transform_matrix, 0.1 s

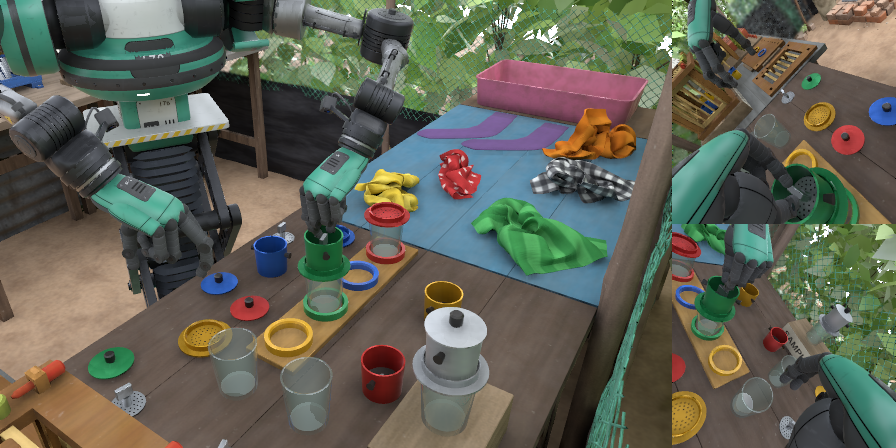R 562 -83 224, 0 0 -100, 51 86 0, 81, tips 15 -1 125, 24 95 126, 6 96 126, -10 40 66, -21 39 59. L 500 175 176, -1 1 -100, -27 96 1, 2, tips 15 -35 124, 17 -59 125, 6 -45 66, -10 -40 58, -22 -41 52. Base. Camera 1230 -140 649, -78 36 -51, 42 91 -1
right matrix: -0.862 0.507 -0.004 0.562 0.507 0.862 0.004 -0.083 0.005 0.001 -1.000 0.224; gripper: 0.081; thumb: 0.015 -0.001 0.125; index: 0.024 0.095 0.126; middle: 0.006 0.096 0.126; ring: -0.010 0.040 0.066; little: -0.021 0.039 0.059
left matrix: -0.962 -0.274 -0.011 0.500 -0.274 0.962 0.011 0.175 0.008 0.014 -1.000 0.176; gripper: 0.002; thumb: 0.015 -0.035 0.124; index: 0.017 -0.059 0.125; middle: 0.006 -0.045 0.066; ring: -0.010 -0.040 0.058; little: -0.022 -0.041 0.052
base: 0.000 0.000 0.000

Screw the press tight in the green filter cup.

right matrix: -0.862 0.507 -0.004 0.562 0.507 0.862 0.004 -0.084 0.005 0.001 -1.000 0.223; gripper: 0.082; thumb: 0.015 -0.002 0.125; index: 0.024 0.095 0.125; ring: -0.010 0.040 0.065
left matrix: -0.774 -0.634 -0.003 0.499 -0.634 0.774 0.006 0.174 -0.001 0.006 -1.000 0.177; gripper: 0.003; thumb: 0.015 -0.033 0.124; index: 0.016 -0.059 0.125; middle: 0.006 -0.042 0.071; ring: -0.010 -0.040 0.061; little: -0.022 -0.040 0.057
